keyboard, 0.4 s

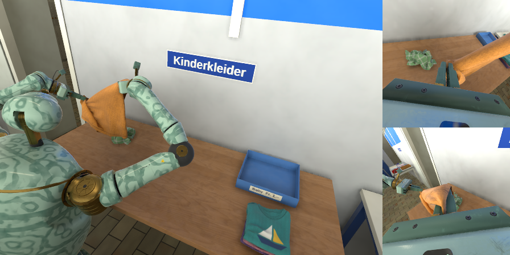R -267 355 956, -45 26 86, 89 -1 46, 3. L -547 493 1081, 74 54 40, 53 -11 -84, 4. Base. Camera 1665, 3 51 86, 100 -6 0

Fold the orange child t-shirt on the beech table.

R> a16 r48 w12 k3 e2 l1 x1 L> d30 f3 s15 i1 x2
